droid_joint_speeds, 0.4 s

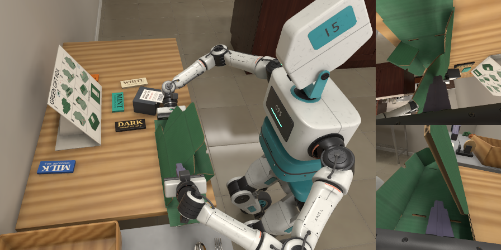R joints 70 56 -88 83 -36 59 -92, 488 -152 19, -1 85 -52, 100 2 2, 0. L joints 65 46 -59 88 -57 67 -61, 507 69 143, -2 -87 -49, 100 -2 0, 0. Torso joints 277. Base. Camera 623 712 1018, -15 -69 -71, -98 17 4

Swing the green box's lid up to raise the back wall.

[-0.01, -0.01, 0.00, -0.01, 0.00, 0.00, -0.01, 1.00, -0.08, 0.20, -0.13, 0.53, -0.23, -0.36, 0.34, 1.00, 0.003, 0.000, 0.000, 0.000]
